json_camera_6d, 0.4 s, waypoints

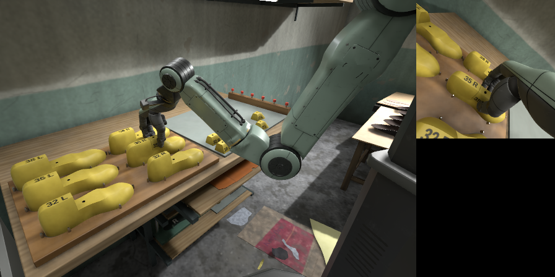R -176 4 742, 1 87 48, -70 -34 63, 33, tips 19 28 148, 30 79 150, 8 82 150, -13 51 68. Base. Camera 444, 2 -88 -48
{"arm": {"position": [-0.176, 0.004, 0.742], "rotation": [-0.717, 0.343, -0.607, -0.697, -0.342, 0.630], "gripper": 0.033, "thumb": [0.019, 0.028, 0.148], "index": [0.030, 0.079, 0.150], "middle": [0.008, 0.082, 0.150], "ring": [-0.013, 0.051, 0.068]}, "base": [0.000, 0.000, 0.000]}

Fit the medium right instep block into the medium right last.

{"arm": {"position": [-0.176, 0.003, 0.741], "rotation": [-0.717, 0.343, -0.607, -0.697, -0.342, 0.630], "gripper": 0.020, "thumb": [0.019, 0.027, 0.148], "index": [0.030, 0.080, 0.150], "middle": [0.008, 0.083, 0.150], "ring": [-0.013, 0.050, 0.068]}, "base": [0.000, 0.000, 0.000]}
